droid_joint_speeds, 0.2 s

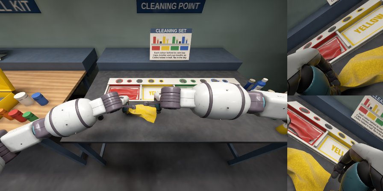R joints 96 48 -91 130 34 -84 87, 598 -89 108, 0 0 -100, 100 -1 0, 30, tips 21 33 153, 30 83 154, 6 83 154. L joints 67 47 -64 124 25 -83 68, 623 122 50, 0 0 -100, -100 0 0, 0, tips 22 -50 151, 30 -70 154, 6 -69 153. Torso joints 472. Base. Head 0 46. Camera 202 0 634, 70 0 -72, 0 -100 0

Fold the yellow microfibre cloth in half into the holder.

[-0.06, -0.08, -0.03, 0.00, -0.09, -0.04, 0.07, 0.71, 0.002, -0.007, 0.000, 0.000, 0.005, 0.000, 0.000, 0.006, 0.000, -0.11, 0.11, -0.12, 0.14, -0.15, 0.05, 0.14, 1.00, 0.000, 0.000, 0.000, 0.000, 0.000, 0.000, 0.000, 0.000, 0.000, 0.001, 0.000, 0.000, 0.00, 0.00, 0.00]
